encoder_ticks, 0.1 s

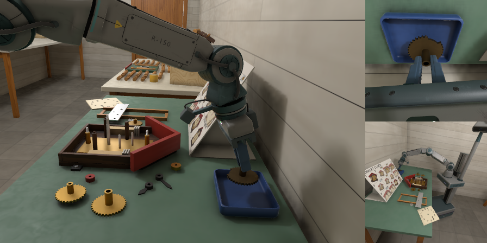R joints 36 63 37 54 -39 53 15, 771 -263 903, 32 -10 -94, 31 95 1, 15. Torso joints 497. Base. Camera 414 -680 1186, 41 84 -35, 91 -42 5
2455,2768,2466,2659,1602,2648,2222,15,497,0,0,2048

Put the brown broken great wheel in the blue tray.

2453,2778,2465,2646,1602,2648,2216,0,497,0,0,2048
